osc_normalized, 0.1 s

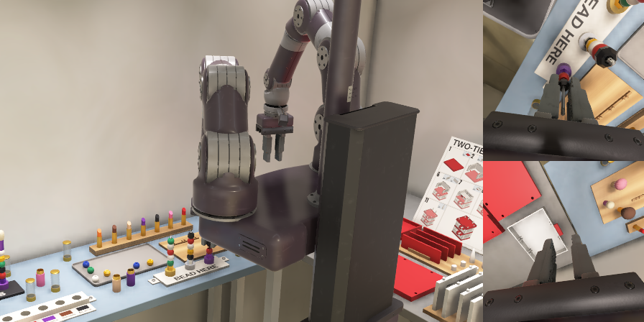R 386 -338 240, -1 0 -100, 41 91 0, 26. L 355 -68 70, -1 0 -100, 95 31 -1, 16. Base. Camera -883 1168 902, 64 -69 -33, -72 -69 5

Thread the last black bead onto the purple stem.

[0.000, 0.000, 0.000, 0.000, 0.000, 0.000, 0.45, 0.000, 0.000, -0.005, 0.000, 0.000, 0.000, 0.78, 0.000, 0.000, 0.000]
